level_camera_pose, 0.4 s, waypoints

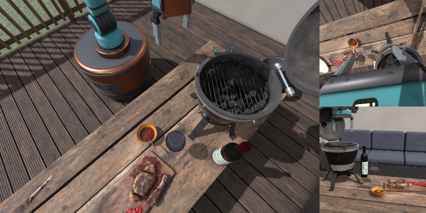R 23 308 422, 0 100 -1, 76 1 65, 110. Camera 794, -5 89 45, 100 6 0
R506577355500600499576501565110

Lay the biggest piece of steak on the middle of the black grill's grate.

R493584338493599491589510544095
